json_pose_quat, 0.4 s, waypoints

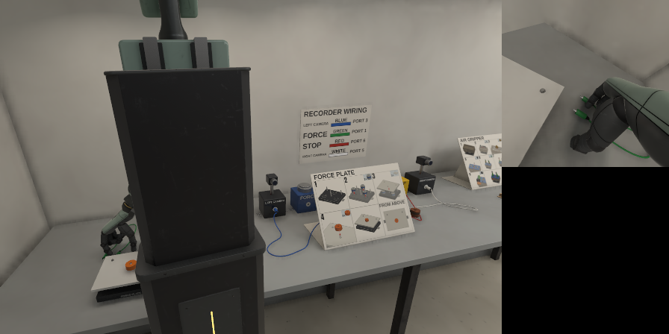R 357 282 845, -11 -7 -99, 18 98 -9, 47, tips 20 11 149, 20 101 150, 8 52 89, -13 49 80. Base. Camera -604 28 1480, 90 -27 -34, -30 -95 -3
{"arm": {"position": [0.357, 0.282, 0.845], "rotation": [0.054, -0.095, -0.993, 0.040], "gripper": 0.047, "thumb": [0.020, 0.011, 0.149], "index": [0.020, 0.101, 0.150], "middle": [0.008, 0.052, 0.089], "ring": [-0.013, 0.049, 0.080]}, "base": [0.000, 0.000, 0.000]}

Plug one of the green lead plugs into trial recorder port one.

{"arm": {"position": [0.360, 0.300, 0.845], "rotation": [0.054, -0.095, -0.993, 0.039], "thumb": [0.019, 0.011, 0.149], "middle": [0.008, 0.053, 0.089], "ring": [-0.013, 0.049, 0.079]}}
